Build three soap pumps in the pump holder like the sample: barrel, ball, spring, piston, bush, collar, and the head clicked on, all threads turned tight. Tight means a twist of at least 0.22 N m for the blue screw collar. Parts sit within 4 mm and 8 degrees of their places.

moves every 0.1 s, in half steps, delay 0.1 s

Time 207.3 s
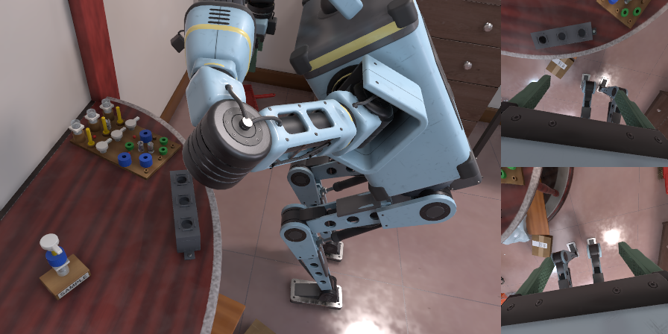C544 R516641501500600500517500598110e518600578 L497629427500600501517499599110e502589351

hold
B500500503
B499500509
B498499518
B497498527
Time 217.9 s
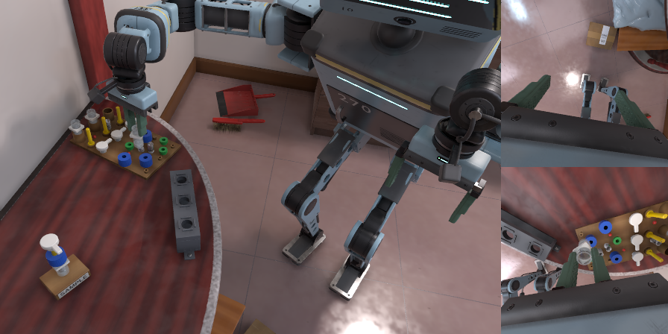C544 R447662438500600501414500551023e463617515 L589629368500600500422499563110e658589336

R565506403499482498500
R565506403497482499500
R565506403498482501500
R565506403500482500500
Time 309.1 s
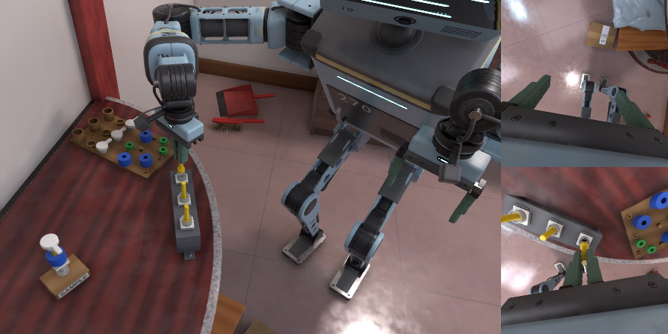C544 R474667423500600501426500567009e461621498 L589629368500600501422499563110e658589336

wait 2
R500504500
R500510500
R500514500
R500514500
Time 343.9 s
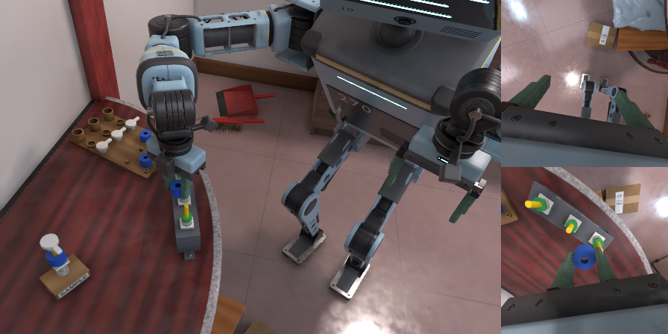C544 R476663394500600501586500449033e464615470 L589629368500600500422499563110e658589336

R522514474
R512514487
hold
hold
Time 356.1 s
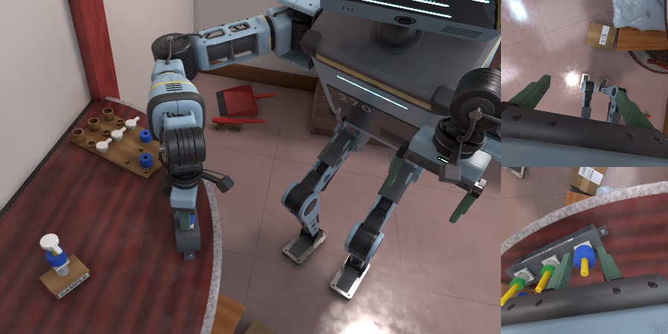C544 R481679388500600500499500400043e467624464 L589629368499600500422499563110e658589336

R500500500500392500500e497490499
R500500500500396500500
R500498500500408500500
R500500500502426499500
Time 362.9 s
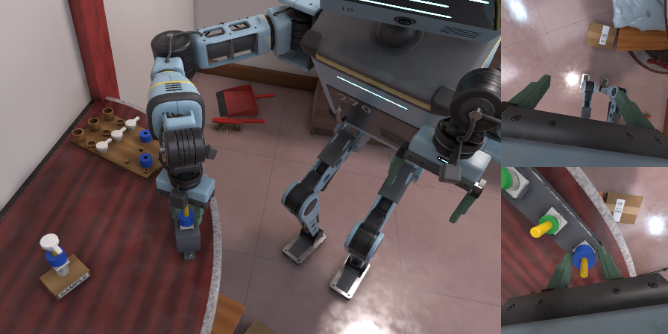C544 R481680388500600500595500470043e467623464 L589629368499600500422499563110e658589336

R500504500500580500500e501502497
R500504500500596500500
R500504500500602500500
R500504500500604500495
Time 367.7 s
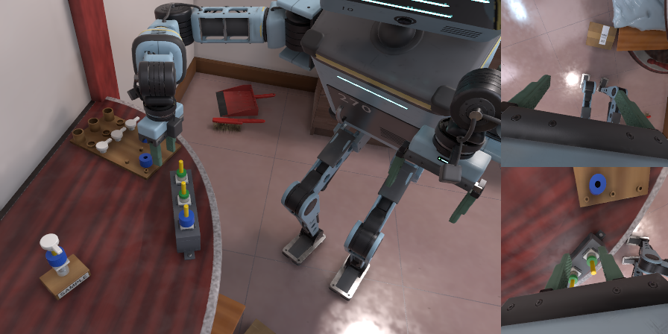C544 R462669428500600500541500591046e462622502 L589629368499600501422499563110e658589336

R455540597502486499500
R453540598502488499500
R453540600500488500500
R455538597500486500500
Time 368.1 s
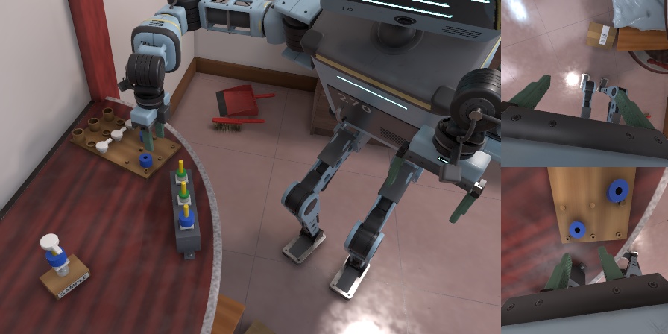C544 R453677447500600500533500595046e466620523 L589629368499600501422499563110e658589336

R457536592500486500500
R459534583500490500500
R470524561500492500500
R482514537
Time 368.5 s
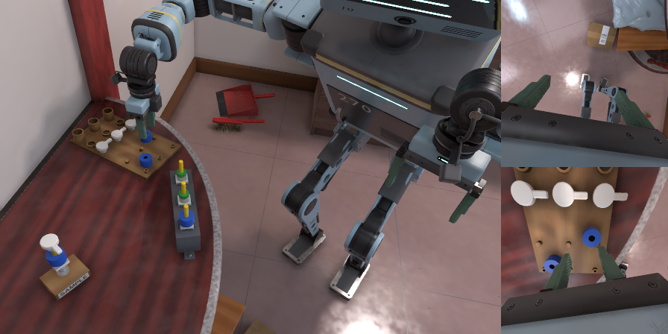C544 R442686470500600500523500597046e473615537 L589629368499600501422499563110e658589336

R491506516
R498502505
R500500500
hold
hold
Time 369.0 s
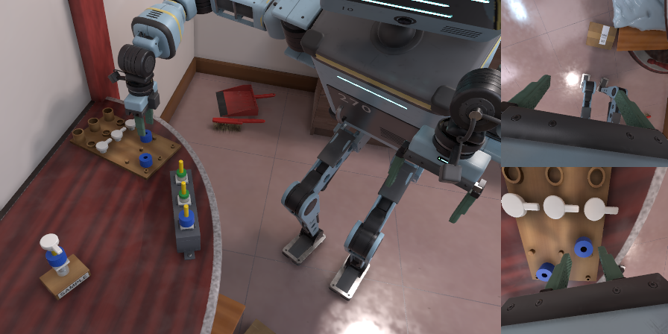C544 R441687473500600500522500598046e475613540 L589629368499600500422499563110e658589336

hold
R497510499500498500500
R496520500
R498530501
R500534500
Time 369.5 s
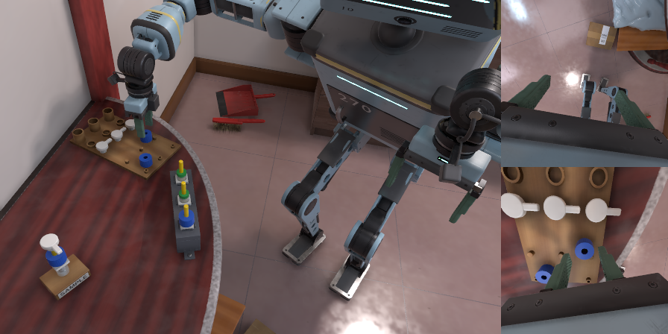C544 R440689473500600500521500598046e474614539 L589629368499600500422499563110e658589336

R500528500
R501520502
hold
R500502500
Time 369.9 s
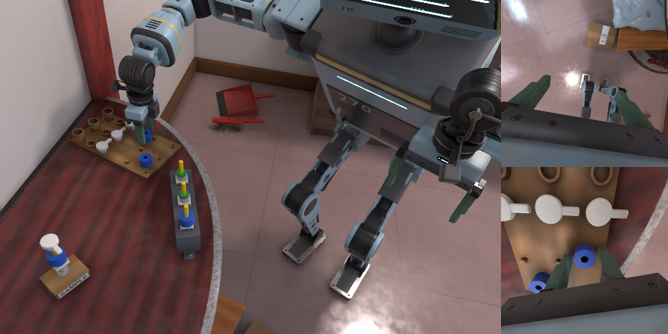C544 R440695473500600500521500598046e473615538 L589629368499600500422499563110e658589336

R499500498500500500483
hold
hold
hold
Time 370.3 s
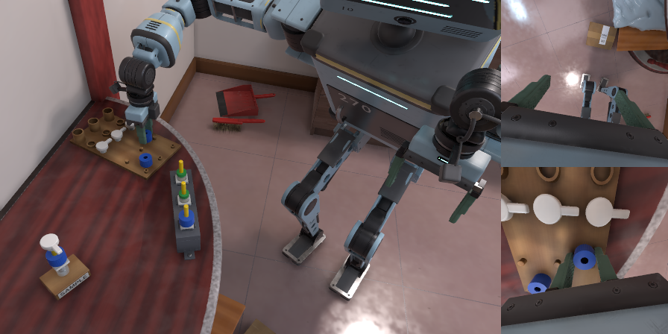C544 R440696473500600500521500598033e473616538 L589629368499600500422499563110e658589336

hold
R500500500500500500496
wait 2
R500484500
R502464499
R504442494
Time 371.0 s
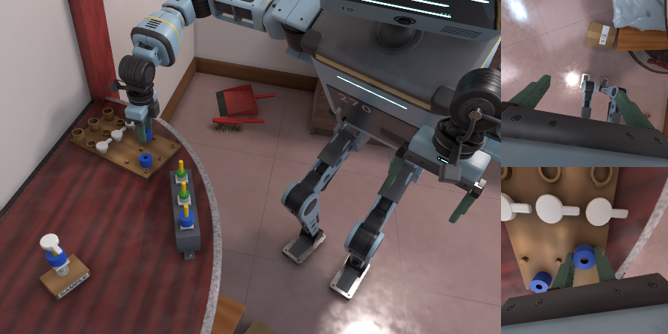C544 R440693473500600500521500598033e474615538 L589629368500600501422499563110e658589336

R506430487500494500500
R511442479500464500500
R515462473502432499500
R518476465502416499500
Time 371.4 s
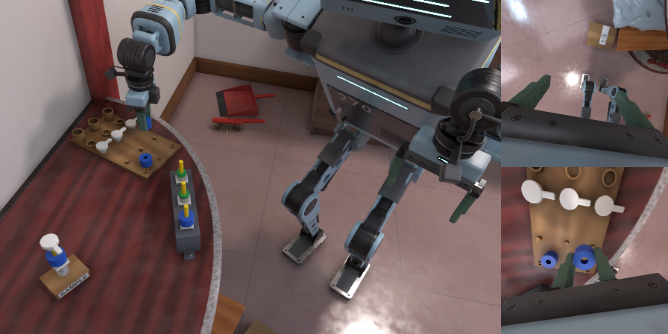C544 R442680469500600500502500600033e474613539 L589629368499600500422499563110e658589336

R521482461500410500500
R524486458500408500500
R524486456500406500500
R525488454499406498500e483508468
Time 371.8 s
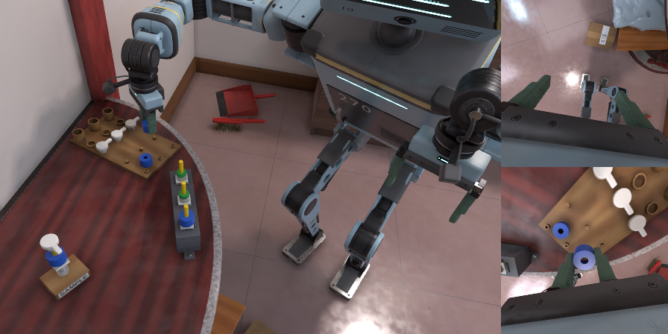C544 R447676460500600500437500578033e471616535 L589629368499600500422499563110e658589336

R525486454499408498500e483506464
R523484454500408500500e484508465
R524488456500406500500
R525488456500406500500
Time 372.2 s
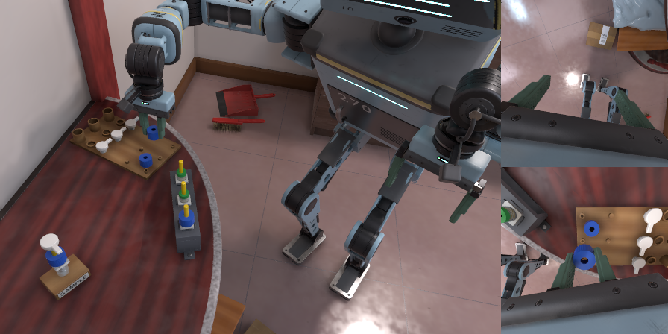C544 R453673450500600500402500517033e468618527 L589629368500600500422499563110e658589336

R525486456500408500500
R525486456500406500500
R525488456500406500500
R525488456500408500500e489502455
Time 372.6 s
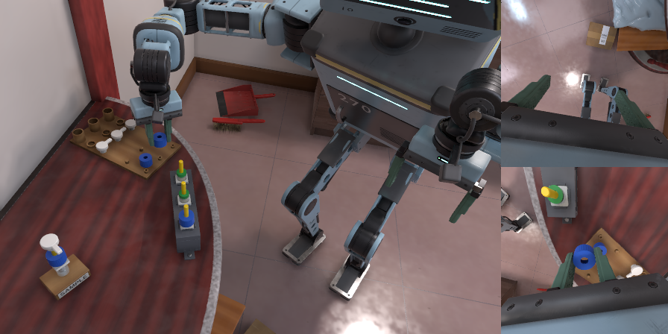C544 R458670440500600500415500448033e465620518 L589629368499600500422499563110e658589336

R523486454500406500500e489498455
R523486454500406500500
R525488456500406500500
R525486456500406500500
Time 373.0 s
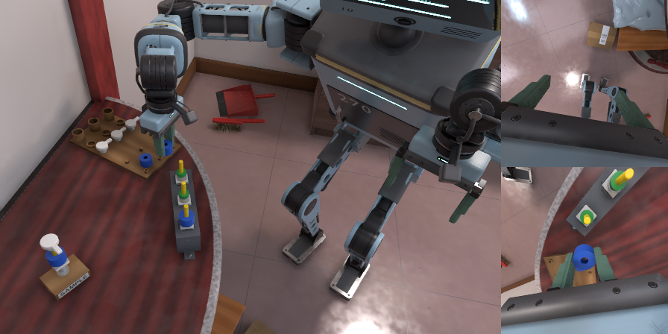C544 R464667430500600500470500404033e462621508 L589629368500600500422499563110e658590336

R525486456500408500500
R525486456500408500500e496496452
R523486454500406500500e497490449
R525486454500406500500
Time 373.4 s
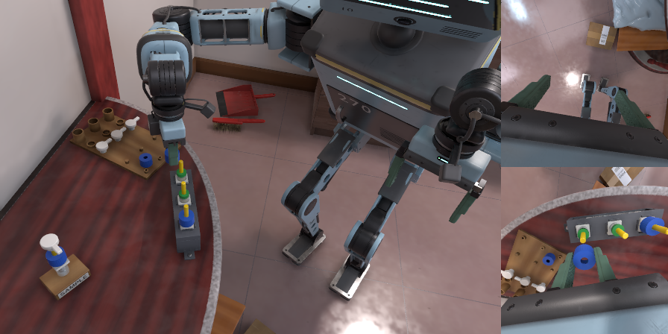C544 R469664420500600500540500408033e461622498 L589629368499600500422499563110e658589336

R525488456500406500500
R524494456500412500500
R523500459500422500500
R518510465500452500500
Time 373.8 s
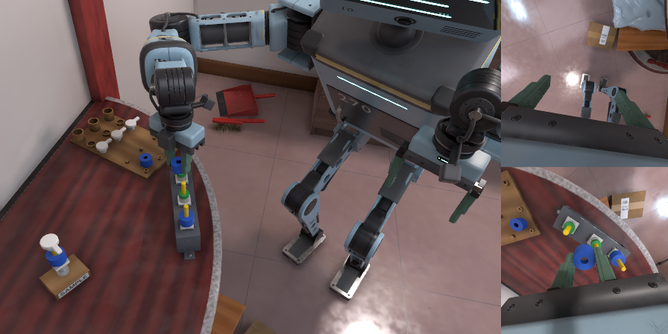C544 R474662411500600500586500449033e461621486 L589629368500600500422499563110e658589336

R515516473
R509512486
R502504495500500500500
R500500500
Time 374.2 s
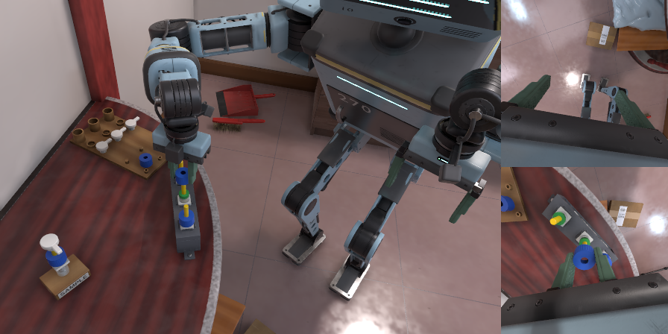C544 R477665405500600500595500468033e462623480 L589629368500600500422499563110e658589336

hold
hold
R500504500
R500508500
R500512500
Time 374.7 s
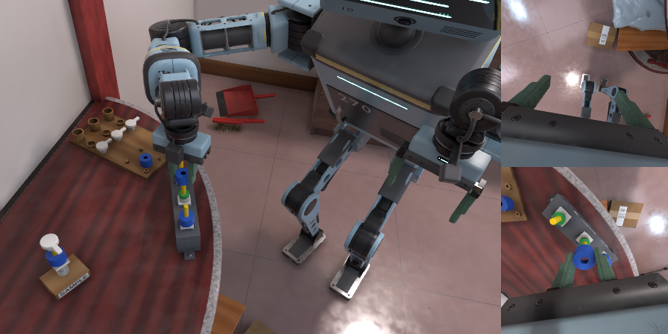C544 R477665405500600500595500468033e462623480 L589629368499600500422499563110e658589336

R500516500
R500528500
R500538500
R500542500
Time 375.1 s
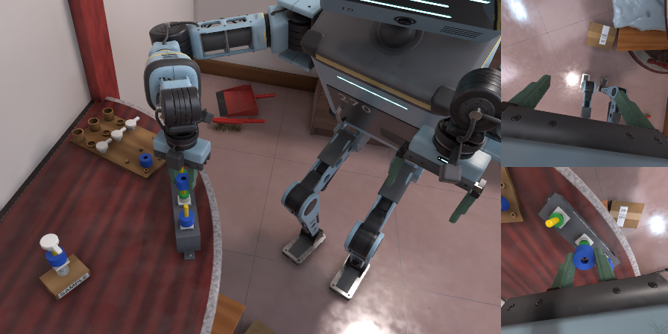C544 R477670405500600500595500468033e463625480 L589629368499600500422499563110e658589336

R500542500e501510504
R500534500
R500520500498504501500
R500510500500530500500
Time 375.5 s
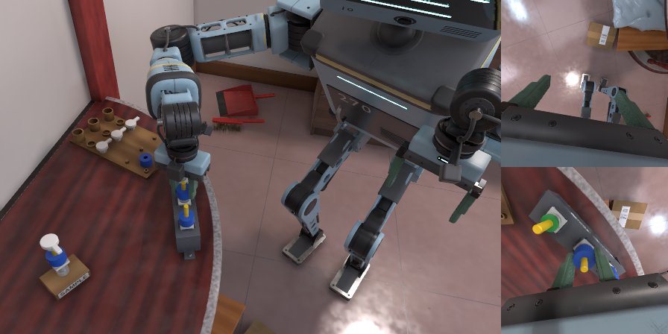C544 R477678405500600500595500468033e463627481 L589629368499600500422499563110e658589336

R500504500500558500500
R502504499500584500500
R502504499500602500500
R502504499500608500500e502506499
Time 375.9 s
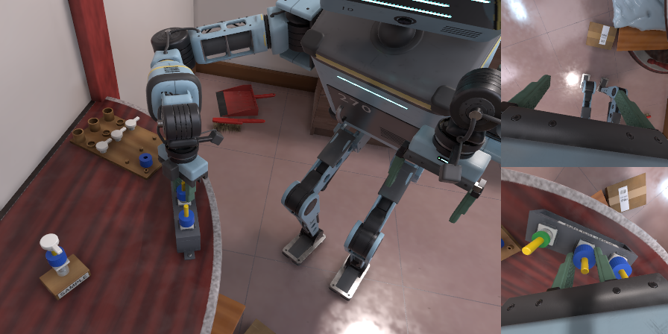C544 R477679405500600500567500426033e463629481 L589629368499600500422499563110e658589336

R502504499499608498500
R502504499497608499500
R502504499500608500500
R502504499500610500500e501508497
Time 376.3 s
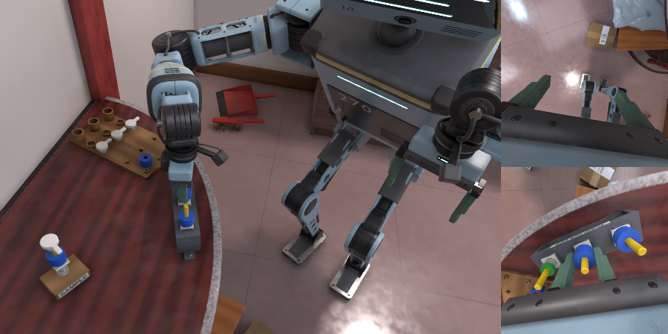C544 R477679406500600500492500400033e464631482 L589629368499600500422499563110e658589336

R501504497497608499500
R501504497497608499500
R501504497500610500500
R501504497500610500500
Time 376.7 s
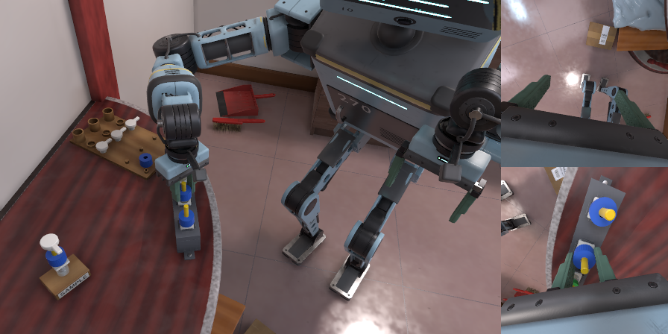C544 R477679406500600500421500438033e464633481 L589629368499600500422499563110e658590336

R501502497498608501500e503508501
R501502497497608499500
R501502497497608499500
R501502497498608501500
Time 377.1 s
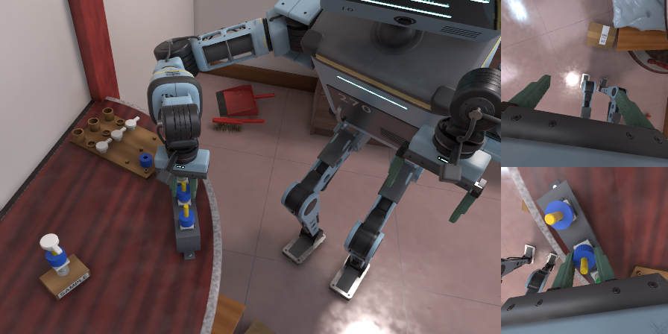C544 R477679406500600500401500515033e465636481 L589629368499600500422499563110e658589336

R501502497498610501500e504510499
R500502496498610501500
R500502496498610501500
R499502498497610499500
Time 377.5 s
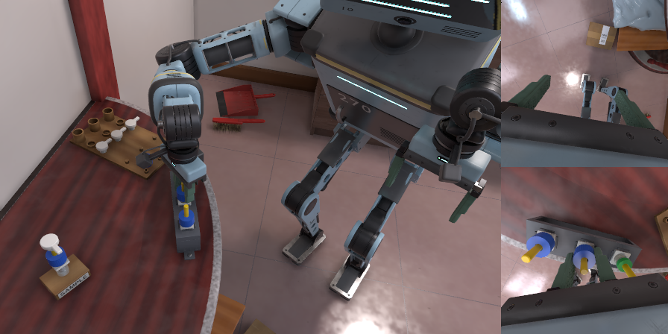C544 R477679406500600501436499577033e466638480 L589629368499600500422499563110e658589336

R499502498497608499500e504514500
R501502497498608501500
R501502497498608501500e506512498
R499502498498592501500e498494501
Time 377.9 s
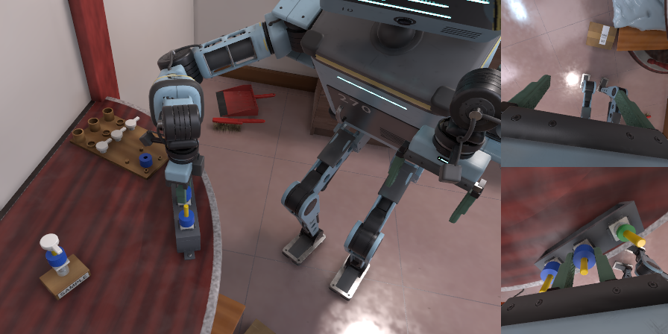C544 R477679406500600500513500599033e467642480 L589629368499600500422499563110e658590336

R499502498498568501511
R499500498500512500500
R501498497500456500500
R500496500500418500500e493482503
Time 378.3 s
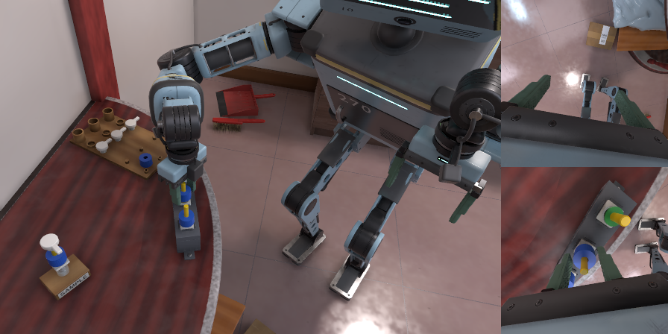C544 R477680405500600500554500584044e467641480 L589629368499600501422499563110e658589336

R501496502500400500500
R500498500500394500500
R500500500500392500500
R498500501502392499500e494484502
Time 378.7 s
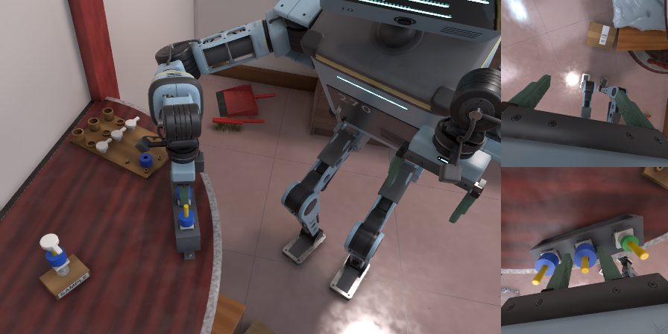C544 R478679405500600500476500597044e466638481 L589629368499600500422499563110e658589336

R500500500502392499500
R500500500500392500500
R500502500500392500500
R500500500500392500500e496484501
